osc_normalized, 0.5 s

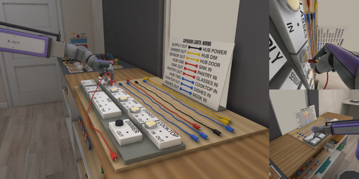R 655 -103 920, -12 -76 -64, 98 -18 4, 0, tips 15 43 121, 16 62 122, 6 33 71, -8 29 64, -17 31 56. Base. Camera 182 -1083 1212, 51 80 -30, 84 -54 -1

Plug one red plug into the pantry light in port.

[0.000, 0.000, 0.000, 0.000, 0.000, 0.000, 1.00, 0.000, -0.013, 0.001, 0.000, 0.010, 0.003, 0.000, 0.000, 0.000, 0.000, 0.000, 0.000, 0.000, 0.000, 0.000, 0.000, 0.000, 0.000]
